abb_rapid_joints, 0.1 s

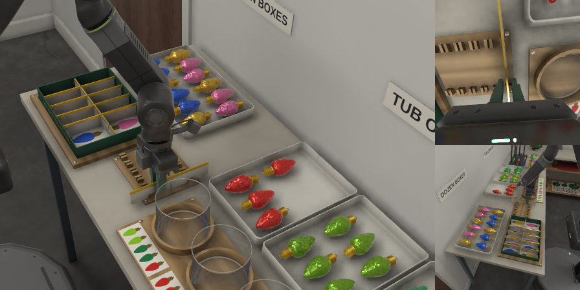R joints 25 56 93 0 31 -26, 457 -260 796, 0 0 -100, 0 -100 0, 17. Torso joints 490. Base. Camera 54 -1092 1722, 42 63 -66, 85 -53 4
MoveAbsJ [25.4,55.7,93.2,0.2,31.2,-25.6], vmax, fine, tool0;
g_MoveTo 16.7;
Set_torso [490.2];
Set_base [0.0,0.0,0.0];

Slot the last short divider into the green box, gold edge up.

g_MoveTo 0.1;
Set_base [0.0,-0.1,0.0];
